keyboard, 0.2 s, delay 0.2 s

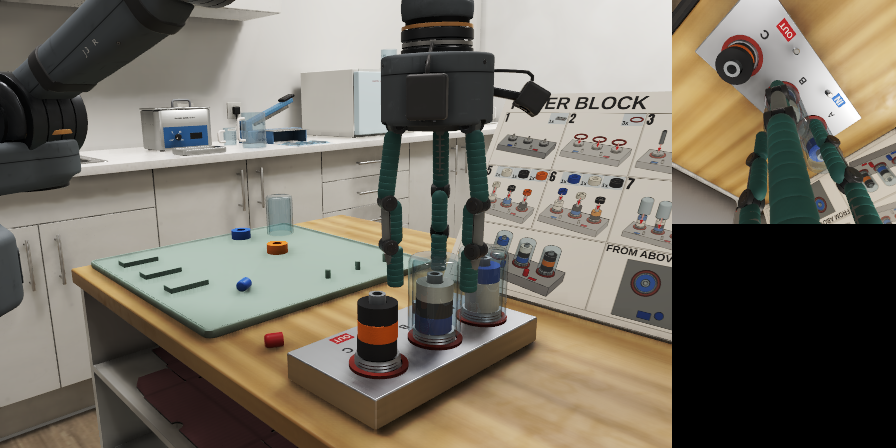R 91 164 521, 0 100 -1, -69 1 73, 62. Base. Camera 267, 0 22 98, 100 2 0

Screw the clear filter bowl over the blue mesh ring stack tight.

> s1 q23
